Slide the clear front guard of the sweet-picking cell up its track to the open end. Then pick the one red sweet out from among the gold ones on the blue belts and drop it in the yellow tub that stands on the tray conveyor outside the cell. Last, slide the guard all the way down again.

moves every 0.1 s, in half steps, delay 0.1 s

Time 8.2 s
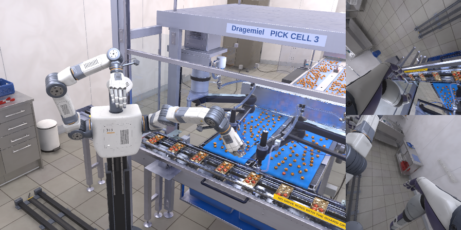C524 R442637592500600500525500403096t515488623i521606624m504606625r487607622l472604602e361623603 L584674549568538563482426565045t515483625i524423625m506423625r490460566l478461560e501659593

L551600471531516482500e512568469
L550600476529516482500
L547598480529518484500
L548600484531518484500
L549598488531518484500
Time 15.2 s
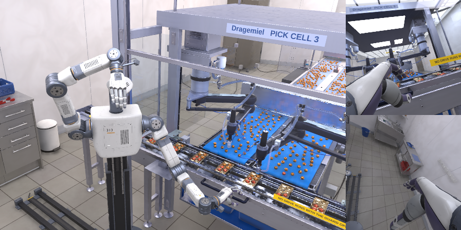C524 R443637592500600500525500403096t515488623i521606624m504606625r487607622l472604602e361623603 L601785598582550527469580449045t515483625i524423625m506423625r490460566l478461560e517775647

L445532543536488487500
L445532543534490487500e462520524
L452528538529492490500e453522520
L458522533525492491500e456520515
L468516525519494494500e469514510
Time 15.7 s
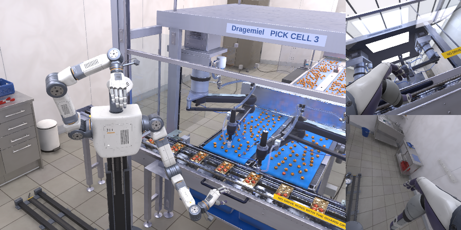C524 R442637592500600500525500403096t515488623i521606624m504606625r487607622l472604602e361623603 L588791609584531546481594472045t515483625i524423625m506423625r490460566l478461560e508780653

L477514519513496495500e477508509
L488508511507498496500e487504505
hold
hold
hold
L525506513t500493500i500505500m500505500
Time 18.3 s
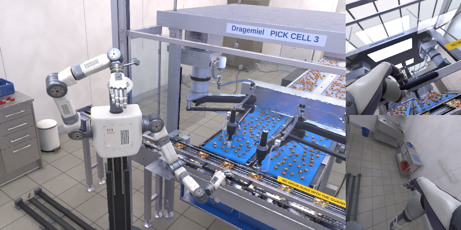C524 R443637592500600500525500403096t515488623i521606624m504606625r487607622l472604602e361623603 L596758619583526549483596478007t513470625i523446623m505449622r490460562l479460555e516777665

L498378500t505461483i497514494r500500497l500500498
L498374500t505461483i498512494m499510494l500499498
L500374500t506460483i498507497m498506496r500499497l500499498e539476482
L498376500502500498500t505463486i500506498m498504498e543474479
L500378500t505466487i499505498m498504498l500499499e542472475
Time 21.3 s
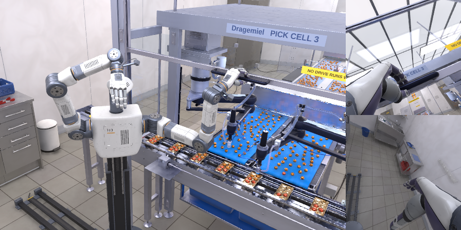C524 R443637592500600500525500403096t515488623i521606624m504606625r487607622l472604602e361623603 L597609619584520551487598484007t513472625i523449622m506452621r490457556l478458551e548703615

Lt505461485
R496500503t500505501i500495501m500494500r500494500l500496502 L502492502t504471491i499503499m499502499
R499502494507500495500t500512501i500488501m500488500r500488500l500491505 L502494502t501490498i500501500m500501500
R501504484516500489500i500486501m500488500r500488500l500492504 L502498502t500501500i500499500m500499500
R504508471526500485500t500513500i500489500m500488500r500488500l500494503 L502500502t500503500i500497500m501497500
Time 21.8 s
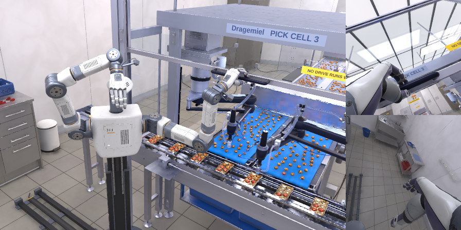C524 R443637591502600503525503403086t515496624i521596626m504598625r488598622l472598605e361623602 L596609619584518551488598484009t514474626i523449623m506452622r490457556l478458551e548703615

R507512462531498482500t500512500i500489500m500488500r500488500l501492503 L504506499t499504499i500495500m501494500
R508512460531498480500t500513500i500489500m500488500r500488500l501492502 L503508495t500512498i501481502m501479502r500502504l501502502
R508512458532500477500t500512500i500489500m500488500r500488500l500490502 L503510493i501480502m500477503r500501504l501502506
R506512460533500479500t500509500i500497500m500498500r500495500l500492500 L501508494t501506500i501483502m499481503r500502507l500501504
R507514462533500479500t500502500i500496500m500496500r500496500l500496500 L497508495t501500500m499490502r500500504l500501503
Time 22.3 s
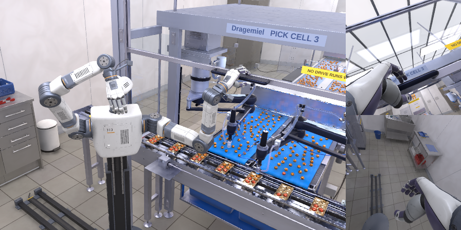C524 R445640582520593530528524407050t515514624i521579626m504580625r488580622l472585609e357630589 L597611620584518551488598484041t514485624i524429625m507430624r490458560l479460555e549704616

R507512466533500479500t500503500i500496500l500496500 L481502487i500496500r500500503l500500502
R507512466533500479500t501516497i500489498m500493499l500497500 L460496475t501498500i500498500r500500502
R506512468533500479500t500506499i500496499m500498499 L437494461m500499500r500500502l500500502
R506512468533500479500t500497500i500503500m499500500e483538467 L424506456499502504500r500500502e470494461
R504510471533500479500i500506501m500502501e484538469 L437542470494502511500r500500502l500500502e474516471
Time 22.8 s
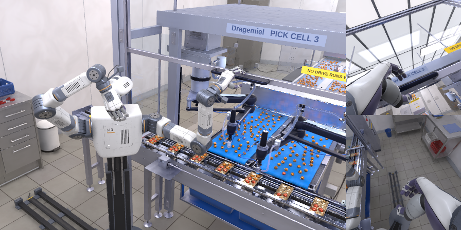C524 R448643574536575556535544417033t516525623i521572624m504576625r488578622l473579609e353641578 L587611614584519551488598484045t515484624i524423625m506423625r490459564l478461558e546705612

R507510472533500479500e484542469 L462580493490502520500r500501501e482540483
R508508478533500479500 L488600511489504525500r500501501l501500501
R510506480531500480500 L497606517489504525500
R506504480531500480500 L497606517490502522500
R502504479532500477500 L494604513490502522500
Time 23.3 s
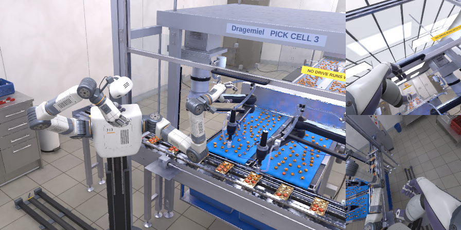C524 R450644568548545575546560434045t515517624i521577625m504577626r488578622l473579609e349654568 L580637614580539545468592476045t515484624i524423625m506423625r490460566l479461560e540719609

R500500480532500477500 L492604512490502522500e488562513
R498498482533498479500 L493604514490502522500e484564511
R499496486531498480500 L497602517490502520500e463570497
R499494486533500479500 L499606516490504520500e450574494
R497492486532500477500 L495606515492502520500e437576490
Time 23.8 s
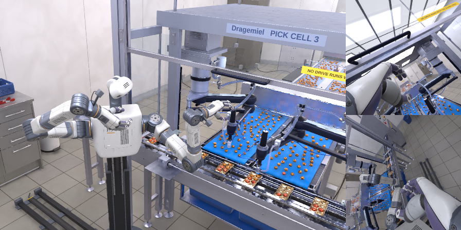C524 R450642564553515583558565451045t515517624i521577625m504577626r488578622l473579609e346664563 L578663617573556539453583471045t515484624i524423625m506423625r490460566l479461560e536733610

R493490485530500478500 L493602514491502518500e441572500
R489488486531498480500 L493604514491502518500e452570516
R489484488533498479500 L495606515491502518500e444568517
R490484490532498477500 L497606517493502518500e429566510
R486482491532498477500 L497606515493502518500e432562518
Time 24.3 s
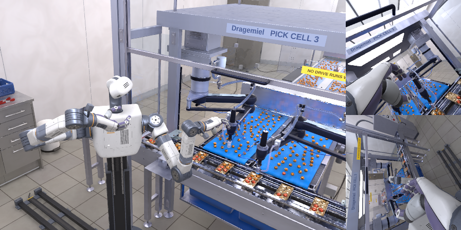C524 R448637560551477583573563473045t515517624i521577625m504577626r488578622l473579609e342677559 L576694621563571532438571466045t515484624i524423625m506423625r490460566l479461560e517756612

R479480488532498477500 L494606513491502518500e457560541
R477476488530498478500 L494604513491502518500e468556553
R478476490530496478500 L497606517493502518500
R476474491531496480500 L497606517493502518500
R469474488531496480500 L497606515491502518500
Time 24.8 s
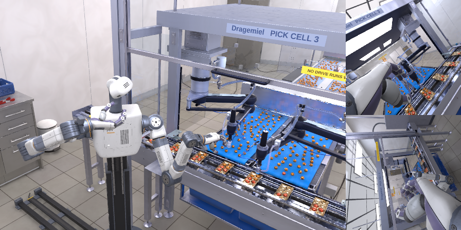C524 R443630557542448574584553489045t515517624i521577625m504577626r488578622l473579609e339686558 L575720625553581526428559463045t515484624i524423625m506423625r490460566l479461560e507769623

R465472487532496477500 L494606513491502518500e442540548
R461472487532494477500 L494606513491504518500e443538552
R461472487530494478500 L497604515491504518500e442532548
R457472488530494478500 L497606517493502518500e442526546
R452472485530494478500 L497604515493502516500e457526560
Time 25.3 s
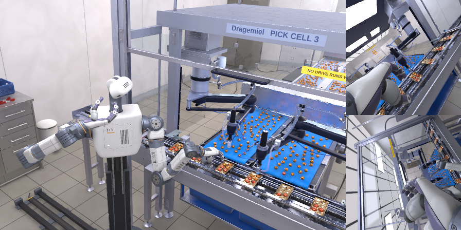C524 R432622554526422557593536506045t515517624i521577625m504577626r488578622l473579609e336697558 L574748628539590518419543461045t515484624i524423625m506423625r490460566l479461560e492779635

R448472484530494478500 L496588511493502514500e476522566
R446474486531492480500 L496568511494502511500e483514550
R453478489527492482500 L499538506e488504523
R461484489520494486500
R478492492511498492500 L500500498
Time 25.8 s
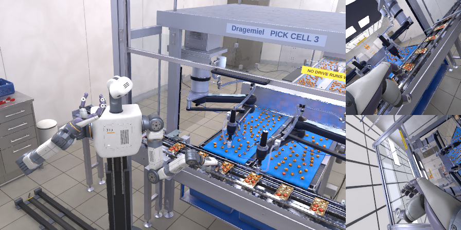C524 R418614550508407535597515519045t515517624i521577625m504577626r488578622l473579609e333707560 L573766631531594514415534461045t515484624i524423625m506423625r490460566l479461560e484784648

hold
hold
hold
hold
hold
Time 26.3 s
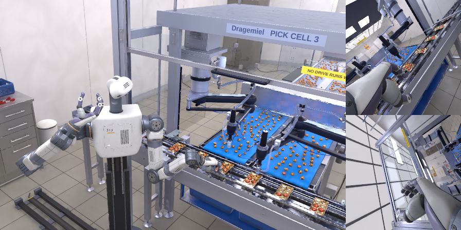C524 R417614549506406533597513520045t515517624i521577625m504577626r488578622l473579609e333709560 L573766630531594514414534461045t515484624i524423625m506423625r490460566l479461560e484784648

B501501501
B505504502
B510508505
L504502497500500502500 B516513508
B522518510
L505504497 B528522512
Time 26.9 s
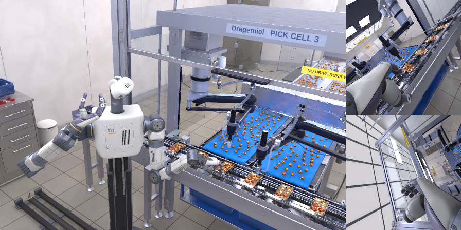C524 R423614545505406533597512521045t515517624i521577625m504577626r488578622l473579609e342709553 L578765630531594514415534460045t515484624i524423625m506423625r490460566l479461560e491784645

B533525515
B537528517
R500500498 B542531519
B546533521
B550535523
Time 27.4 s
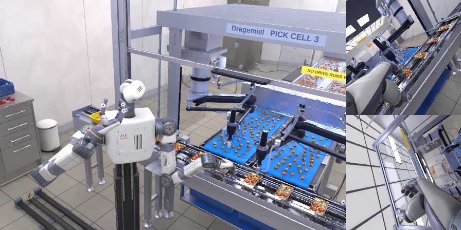C524 R449614531503406533595513527045t515517624i521577625m504577626r488578622l473579609e369709533 L599766624530594516418534455045t515484624i524423625m506423625r490460566l479461560e513784634

B555537524
B559537525
B561538526
B562538527
B565537527
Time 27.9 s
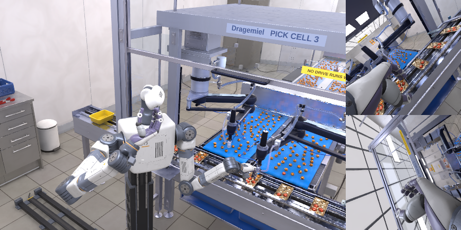C524 R485614512500406533593513535045t515517624i521577625m504577626r488578622l473579609e401709510 L626766618528594519421534448045t515484624i524423625m506423625r490460566l479461560e537784621

B566535527
B565533527
B564532526
B564530526
B563528525
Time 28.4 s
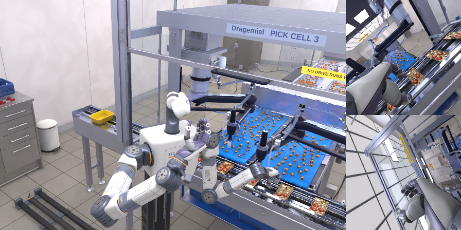C524 R528614490497406533589513544045t515517624i521577625m504577626r488578622l473579609e445709481 L658766610526594521427534440045t515484624i524423625m506423625r490460566l479461560e569784604

B560525524
B556522522
B552520521
B547518519
B543515516
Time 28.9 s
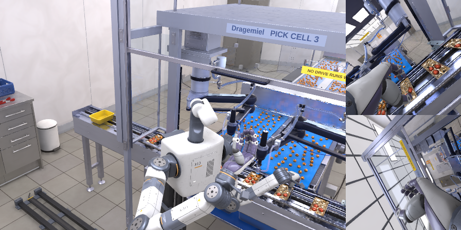C524 R568614472494406533584513552045t515517624i521577625m504577626r488578622l473579609e489709452 L687766603524594524433534434045t515484624i524423625m506423625r490460566l479461560e600784588

B537512514
B531510512
B525507510
B518505507
B511504504
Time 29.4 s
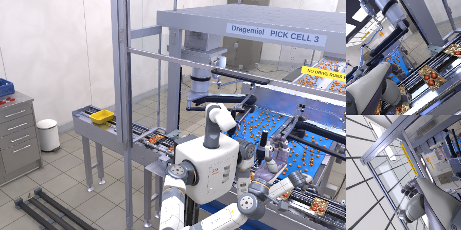C524 R588614463493406532582513556045t515517624i521577625m504577626r488578622l473579609e507709441 L700766599523594525436534431045t515484624i524423625m506423625r490460566l479461560e612784581

hold
hold
hold
hold
hold
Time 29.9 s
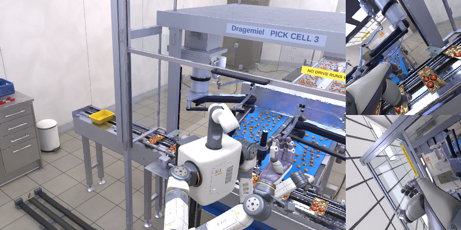C524 R589614463492406532582513556045t515517624i521577625m504577626r488578622l473579609e509709440 L701766599523594525436534431045t515484624i524423625m506423625r490460566l479461560e613784580

hold
hold
hold
hold
hold
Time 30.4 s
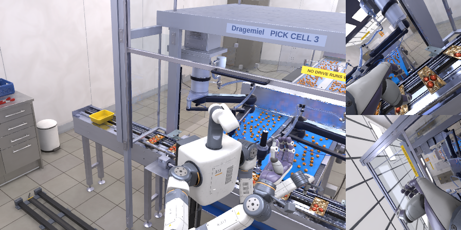C524 R590614462492406532582513556045t515517624i521577625m504577626r488578622l473579609e509709440 L701766599523594525436534431045t515484624i524423625m506423625r490460566l479461560e613784580

hold
R490496490508498498500 L502506522498496502500
R475490478518496496500 L505512546497494505500
R459486469526492495500 L505516568495490505500
R448484463531492492500 L506520580493488505500
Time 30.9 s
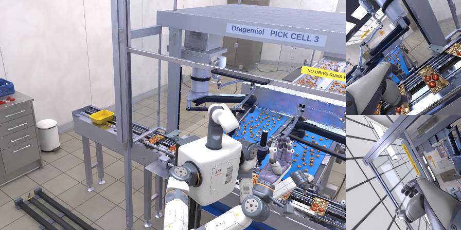C524 R586612459490403524581507559045t515517624i521577625m504577626r488578622l473579609e508713441 L702768605520595524438531428045t515484624i524423625m506423625r490460566l479461560e615784583

R441486461533490491500 L507522586493486507500
R438488457535490493500 L509522588493486507500
R434492456535488493500e486544511 L509522586493486507500e523498536
R430496455535488491500e486544513 L507522588493486507500e524496540
R428498457533488491500e493550516 L507520588493488507500
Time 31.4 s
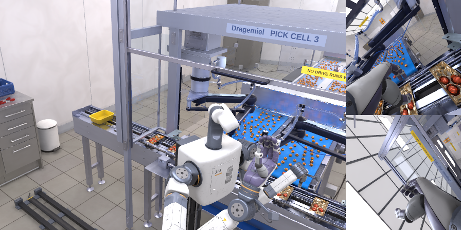C524 R571609448484401496575485564045t515517624i521577625m504577626r488578622l473579609e505722443 L704773625512597520445523420045t515484624i524423625m506423625r490460566l479461560e620784589

R426502458533488493500e497552517 L507520588493488505500
R422508454533486493500 L507522588493486505500
R420514455533486493500 L507524588493486507500
R418518455533484493500 L509522586493486507500
R416524458533484493500 L507522588495486507500
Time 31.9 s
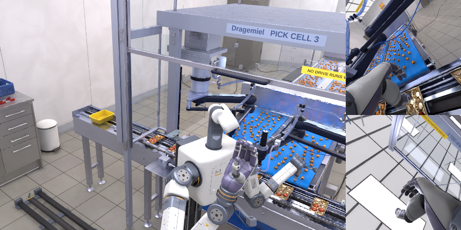C524 R551611435480409465566461564045t515517624i521577625m504577626r488577622l473579609e503735447 L705779648503599514453514413045t515484624i524423625m506423625r490460566l479461560e628782599

R415530462532484496500 L507522588495488507500
R413538462532484496500 L507522588493488507500
R411544465532482498500 L507522588493486507500
R414550466533482500500 L507522586495486507500e528474549
R418556469531482500500e498540533 L507518574495488505500
